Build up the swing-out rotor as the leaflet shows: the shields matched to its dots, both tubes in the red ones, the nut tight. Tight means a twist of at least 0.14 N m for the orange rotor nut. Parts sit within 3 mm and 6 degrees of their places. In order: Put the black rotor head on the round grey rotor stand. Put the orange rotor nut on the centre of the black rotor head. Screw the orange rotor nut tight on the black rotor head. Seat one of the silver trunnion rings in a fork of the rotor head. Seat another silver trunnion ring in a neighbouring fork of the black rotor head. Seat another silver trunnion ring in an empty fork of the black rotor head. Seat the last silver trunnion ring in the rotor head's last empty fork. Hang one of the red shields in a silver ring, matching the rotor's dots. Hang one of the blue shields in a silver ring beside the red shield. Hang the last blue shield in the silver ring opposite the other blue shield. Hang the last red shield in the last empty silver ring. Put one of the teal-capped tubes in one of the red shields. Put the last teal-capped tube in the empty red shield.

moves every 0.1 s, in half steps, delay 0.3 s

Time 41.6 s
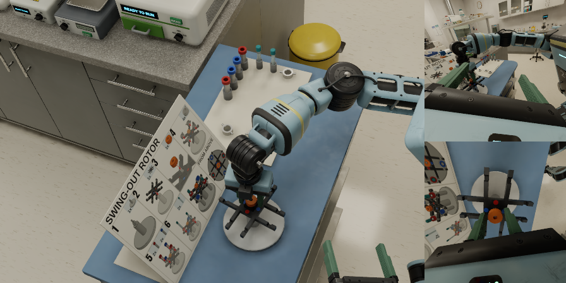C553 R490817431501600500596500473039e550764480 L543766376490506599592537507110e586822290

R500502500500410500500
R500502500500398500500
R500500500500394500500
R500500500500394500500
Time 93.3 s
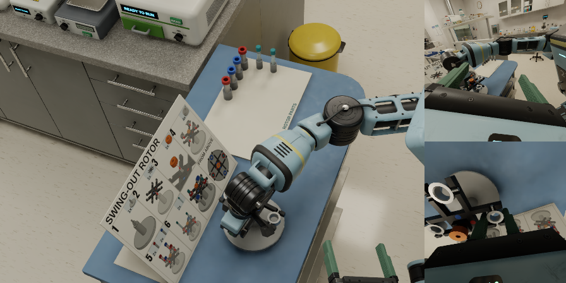C553 R480824417485598510444500417033e549773460 L543766376490506599592537507110e586822290

R500500500500500500515
hold
hold
hold
R500492500
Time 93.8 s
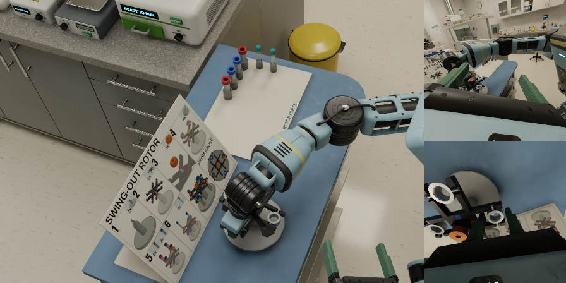C553 R480824417485598510444500417048e548773460 L543766376490506599592537507110e586822290

R500476500
R499448502500504500500
R501420509497508501500
R502416524495514502488
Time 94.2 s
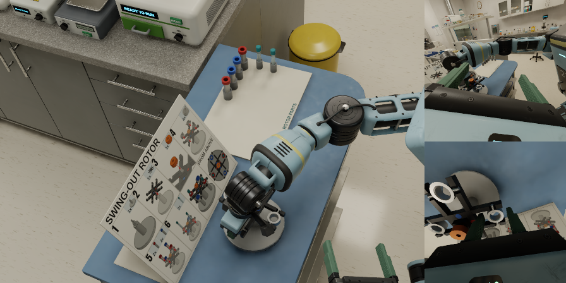C553 R480822417485598510444500417048e549772460 L543766376490506599592537507110e586822290

R499432542492526505500
R497456552489532506500
R496474556487534506500
R496490556487536506500
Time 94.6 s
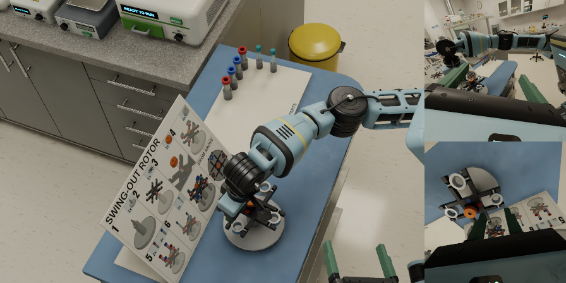C553 R480807421484598509437497423036e550765461 L543765376490506599592538507110e586822290

R496498554487536506500
R496502554489534506500
R496504554489534506500
R498506555489536506500
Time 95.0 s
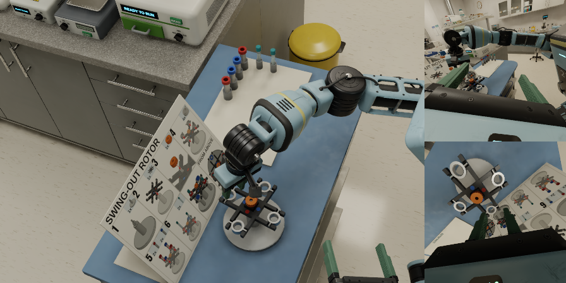C553 R479802434481598504417486446036e550763478 L543766376490506599592537507110e586822290

R496506556486536508500
R496504556486534508500
R496504556489534506500
R496504554489534506500
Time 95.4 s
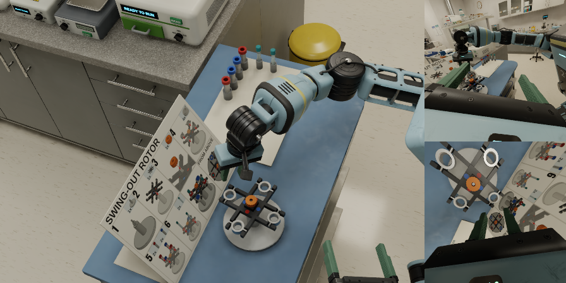C553 R479803445477597502408479468036e552764488 L543766376490506599592537507110e586822290

R496504554489536506500
R496502556489536506500
R496504556489534506500
R498504555487534506500
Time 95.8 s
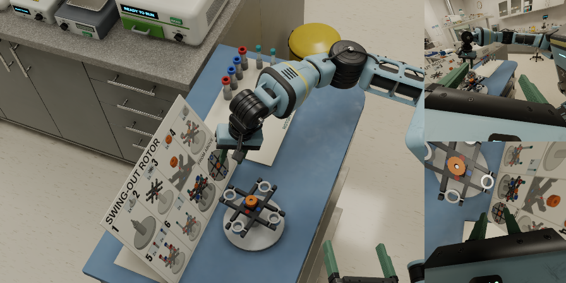C553 R478804459471596500404471499036e556766502 L543766376490506599592537507110e586822290

R498504557486534508500e521500540
R496504556488534508500e524502539
R496504556489534506500
R496506556489534506500
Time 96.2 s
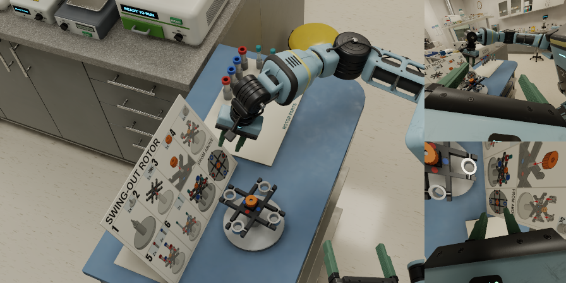C553 R477805469467594499408468524036e559768509 L543766376490506599592537507110e586822290

R496502556489536506500
R498504557489536506500
R498504557488534508500
R498504557486534508500
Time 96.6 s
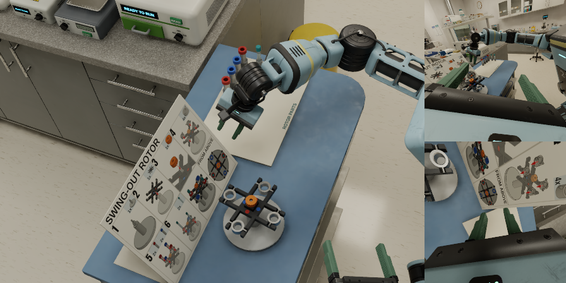C553 R476806484461592501422466553036e565770518 L543765376490506599592538506110e586822290

R495504558487534506500
R495504558489536506500
R498504557489536506500
R498504557489534506500
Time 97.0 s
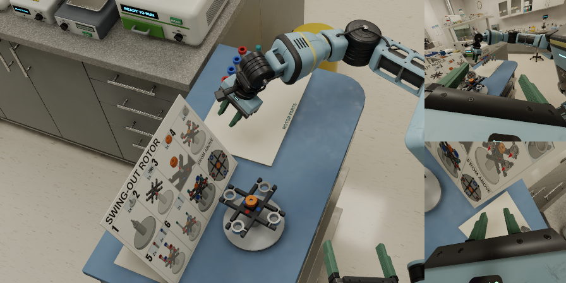C553 R475807495457590503438468572036e568771523 L543766376490506599592538507110e586822290

R498504557489534506500
R498504557488536508500
R497504559488536508500
R497504559489534506500
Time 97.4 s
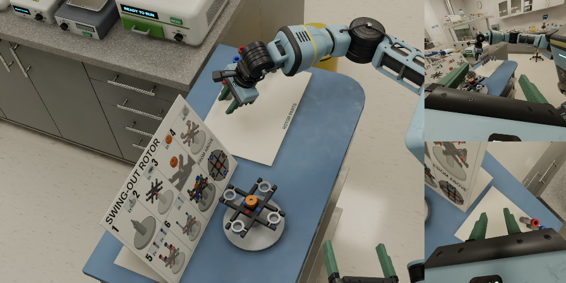C553 R475808509454588508464473590036e573773527 L543766376490506599592537507110e586822290

R498504557489534506500
R497504559487536506500e508496507
R497504559486534508500
R498502557488534508500
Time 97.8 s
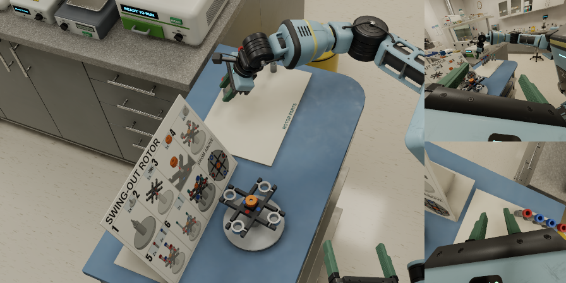C553 R474809521451586513491480598036e575775530 L543766376490506599592537507110e586822290

R499504558489536506500
R499506558489536506500
R498504557489534506500
R498508551491530507500
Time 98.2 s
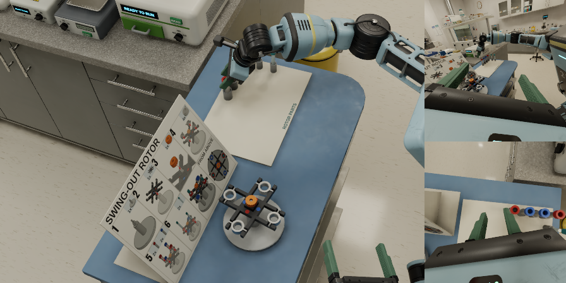C553 R473810534451585518519490598036e576775531 L543765376490506599592538506110e585822290

R499518542492526505500
R499524530494518504500
R499524515497508501500
R500518504500502500500
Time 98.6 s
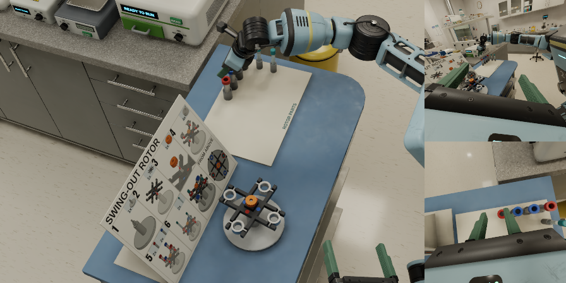C553 R473812545452585523541499591036e576776531 L543766376490506599592538507110e585822290

hold
hold
R500500500
hold
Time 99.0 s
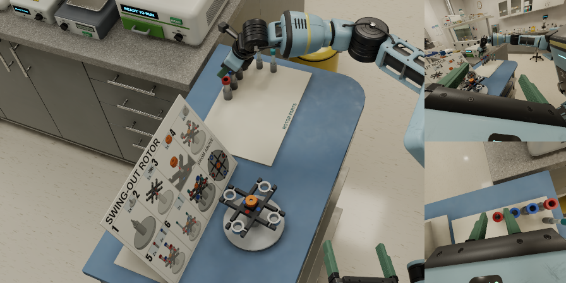C553 R473815547452584523544500590036e576777531 L543766376490506599592537507110e585822290

hold
R500512500
R500524500
R500536500
R500538500
R500532500
